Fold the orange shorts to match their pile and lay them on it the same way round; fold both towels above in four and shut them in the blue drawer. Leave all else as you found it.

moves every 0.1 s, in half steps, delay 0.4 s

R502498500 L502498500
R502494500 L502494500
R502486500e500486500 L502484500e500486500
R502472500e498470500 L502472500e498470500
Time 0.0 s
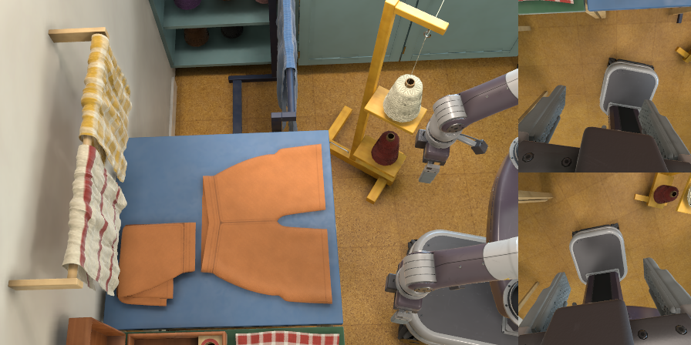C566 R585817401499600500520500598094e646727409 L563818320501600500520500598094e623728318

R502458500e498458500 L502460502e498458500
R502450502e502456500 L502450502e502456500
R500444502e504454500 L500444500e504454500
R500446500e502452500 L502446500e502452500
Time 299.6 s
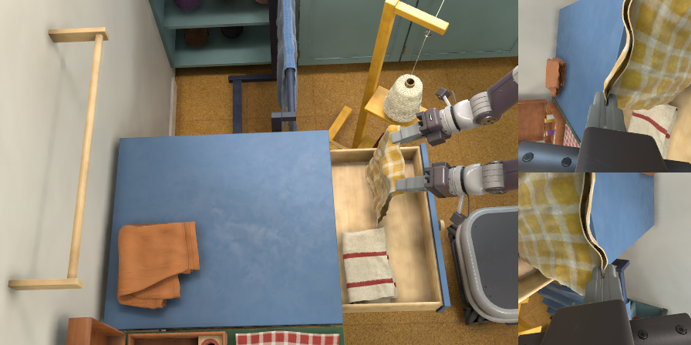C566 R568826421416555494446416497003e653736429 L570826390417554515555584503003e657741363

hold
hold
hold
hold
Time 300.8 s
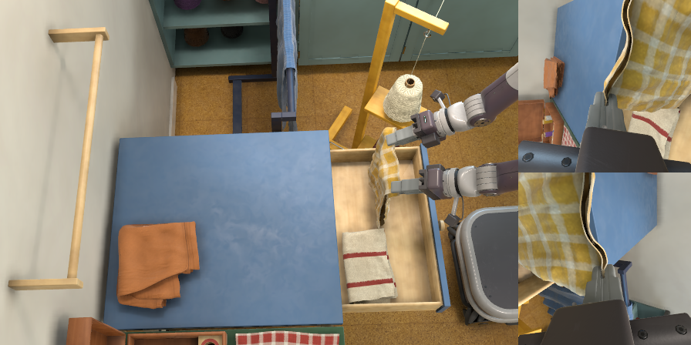C566 R565829421417555494445417497003e650739429 L566829390418555515555583503003e654744363

R458536498500500496500 L458536498500500496500
R464534497502500496500 L463534495502500496500
R470530497 L470530497
R472526497500500498500 L474526498500500498500
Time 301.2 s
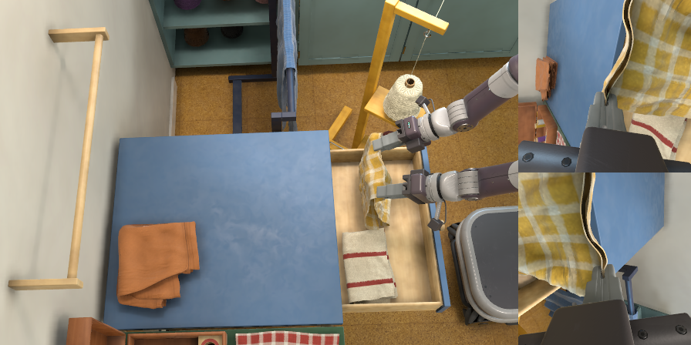C566 R556836421419558494442418497003e643746428 L558836389419557515558581503003e647752363

R474524498 L474524498
R476524498500500498500 L476524498500500498500
R478524498 L478522498
R480522498500500498500 L480522498500500498500
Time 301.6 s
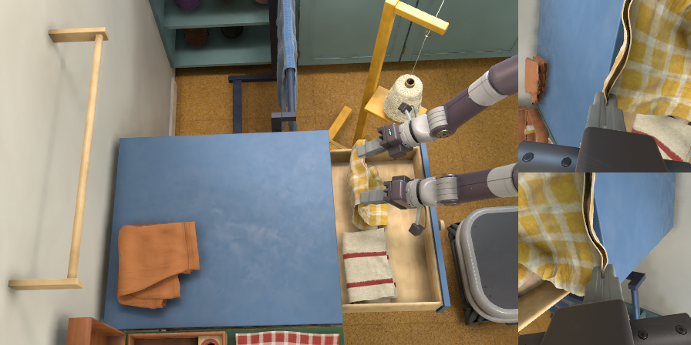C566 R548844420420560495440420497003e636754428 L549844389421559515561580503003e640761363

R484520499 L482520498
R486518499 L486520497502500498500
R488518499500500498500 L488518499
R490514499 L490514499
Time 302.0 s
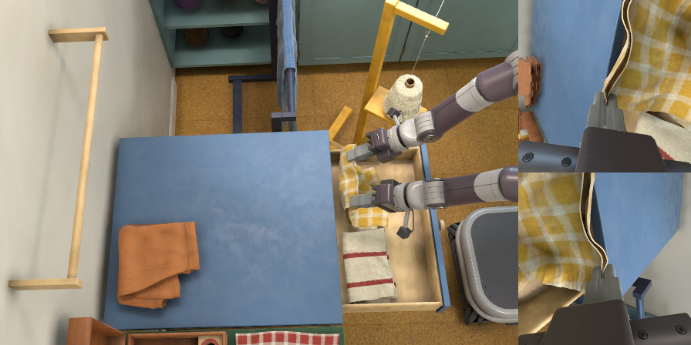C566 R541850420421562494439421497003e631761428 L543850389422561515562579503003e636768363

R496508500 L496508498
hold
hold
hold
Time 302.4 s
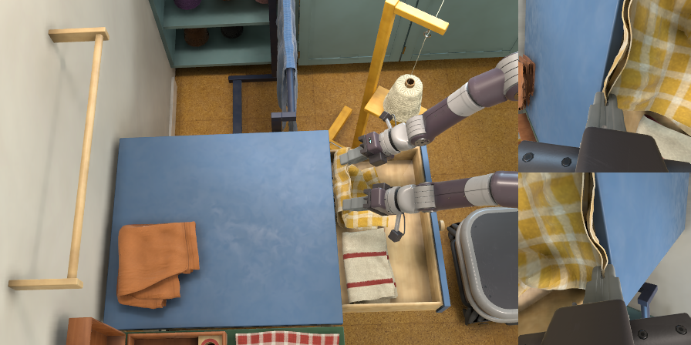C566 R538855420422563494437422497003e629766428 L539855389423562516563578503003e633774363

hold
R500486498 L500488498
R498476498 L500476498
R498472498500500502500 L500470498
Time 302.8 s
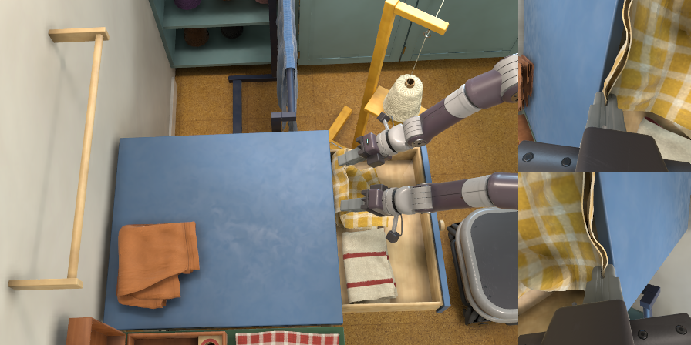C566 R537856420422563494437422497003e628768428 L538856389423561516563578503003e633775363

R500472500 L500470498498500502500
R498470500500500502500 L498472498
R498472500 L498474500500500502500
R498472498500500502500 L498472500
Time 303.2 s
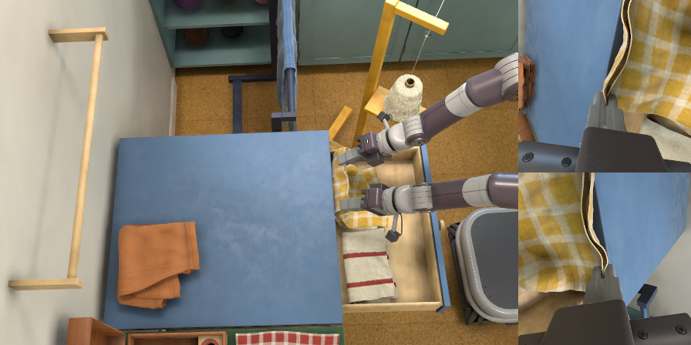C566 R536854420422563494437422497003e628766428 L538854388423562516563578503003e633774363

R500472498 L500472498500500502500
R500472498500500502500 L500472498
R498472500 L500474498500500502500
R498482500500500502500 L500482498
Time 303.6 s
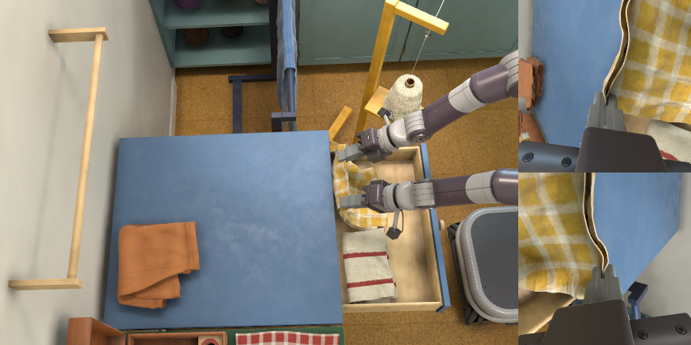C566 R536848420422562494438421497003e630763428 L537848388422561515562579503003e634770363

hold
hold
hold
hold
